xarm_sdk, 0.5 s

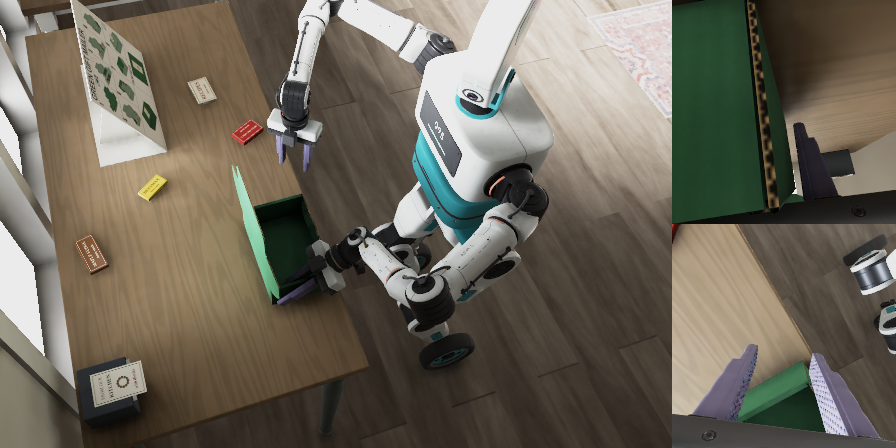R 442 -180 143, 0 -1 -100, -78 63 0, 58. L 573 135 31, 81 3 -58, -2 100 3, 22. Base. Camera 754 818 1514, -22 -48 -85, -94 33 6
right.set_servo_cartesian([441.7, -179.6, 142.8, -179.7, -0.2, -128.7])
right.set_gripper_position(383)
left.set_servo_cartesian([573.1, 135.3, 30.8, 177.4, 54.5, 179.2])
left.set_gripper_position(149)
base.move(0.0, 0.0, 0.0)

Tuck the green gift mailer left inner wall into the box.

right.set_servo_cartesian([442.7, -179.6, 141.7, -179.8, -0.3, -128.7])
left.set_servo_cartesian([566.2, 136.5, 55.5, 176.3, 49.9, 178.8])
left.set_gripper_position(188)
